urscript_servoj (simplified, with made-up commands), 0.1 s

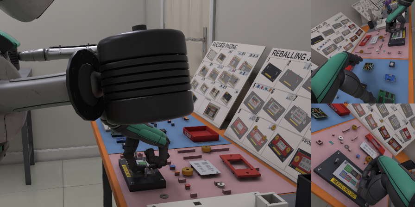R joints 122 33 -104 134 53 -82 99, 448 -5 18, 3 0 -100, 99 13 3, 0, tips 18 35 106, 19 55 108, 6 44 68, -10 41 61, -22 40 55. L joints 113 97 -90 111 132 -61 -44, 478 321 89, 0 -30 -96, -63 75 -23, 96, tips 15 12 123, 21 -106 124, 4 -106 125, -13 -107 122, -28 -104 102. Torso joints 97. Base. Camera 276 -734 335, 24 95 -21, 97 -25 0
right: servoj([2.1289, 0.5722, -1.8155, 2.3304, 0.9283, -1.4237, 1.7306])
right: rq_move(255)
right: set_thumb([0.018, 0.035, 0.106])
right: set_index([0.019, 0.055, 0.108])
right: set_middle([0.006, 0.044, 0.068])
right: set_ring([-0.010, 0.041, 0.061])
right: set_little([-0.022, 0.040, 0.055])
left: servoj([1.9755, 1.6927, -1.5717, 1.9335, 2.3071, -1.0560, -0.7660])
left: rq_move(0)
left: set_thumb([0.015, 0.012, 0.123])
left: set_index([0.021, -0.106, 0.124])
left: set_middle([0.004, -0.106, 0.125])
left: set_ring([-0.013, -0.107, 0.122])
left: set_little([-0.028, -0.104, 0.102])
set_torso([0.097])
set_base([0.000, 0.000, 0.0000])

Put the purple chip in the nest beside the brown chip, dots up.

right: rq_move(237)
right: set_thumb([0.018, 0.032, 0.106])
right: set_index([0.018, 0.064, 0.108])
right: set_middle([0.006, 0.044, 0.070])
right: set_ring([-0.010, 0.040, 0.063])
right: set_little([-0.021, 0.040, 0.057])
